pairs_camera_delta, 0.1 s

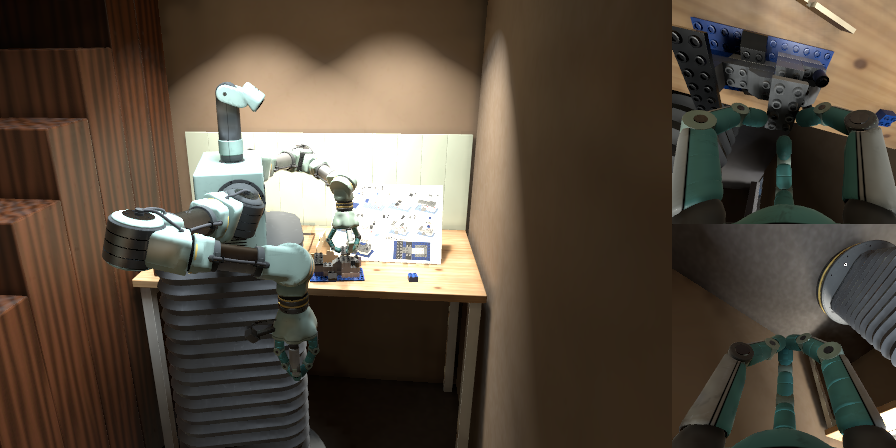R -79 300 1048, 2 94 34, -1 -34 94, 0, tips 0 -6 146, 7 6 146, -6 6 147. L 38 100 1802, 5 98 18, 72 -16 67, 32, tips 0 23 133, 23 -15 133, -18 -11 131. Base. Camera 810, -1 -94 -34

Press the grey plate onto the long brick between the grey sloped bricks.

R: position x=+0 y=+0 z=+0 thumb thumb_x=+0 thumb_y=+3 thumb_z=-2 index index_x=-5 index_y=-2 index_z=-2 middle middle_x=+4 middle_y=-3 middle_z=-2 | L: position x=+2 y=+11 z=+5 rotation rx=+0.0 ry=-0.4 rz=-0.1 grip=-15 thumb thumb_x=+0 thumb_y=-4 thumb_z=-2 index index_x=-4 index_y=+5 index_z=-3 middle middle_x=+0 middle_y=+0 middle_z=+0 | base forward=+0 left=+0 turn_left=+0.0
